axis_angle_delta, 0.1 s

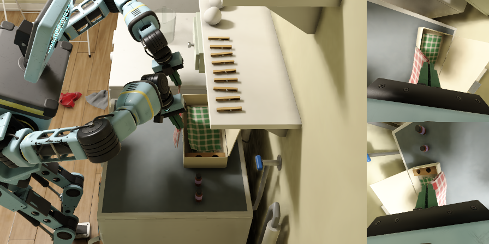R 574 -73 216, 40 0 -92, -92 1 -40, 3. L 572 157 214, 40 -1 -92, 92 -1 40, 3. Base. Camera 539 -1135 1359, 3 68 -73, 100 -3 2

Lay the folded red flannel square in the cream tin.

right position: 3.3 3.6 -0.1; rotation: -0.02 -1.00 0.00 3.2; gripper: 0.6
left position: 3.4 3.7 -0.1; rotation: 0.14 -0.99 0.00 3.0; gripper: 0.6
base: 0.0 0.0 0.0
